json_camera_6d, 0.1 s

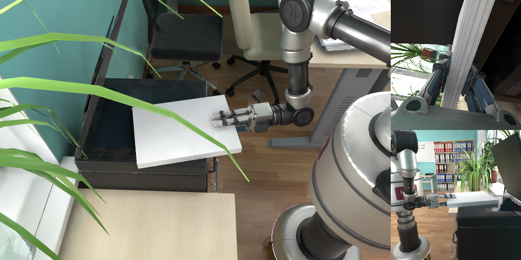R 72 -19 945, -98 15 -11, 0 60 80, 25. Camera 1061, 0 -60 -80
{"arm": {"position": [0.072, -0.019, 0.945], "rotation": [-0.182, -0.785, 0.592, -0.001, 0.602, 0.798], "gripper": 0.025}}

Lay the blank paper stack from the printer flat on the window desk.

{"arm": {"position": [0.072, -0.025, 0.938], "rotation": [-0.182, -0.783, 0.594, 0.039, 0.598, 0.800], "gripper": 0.000}}
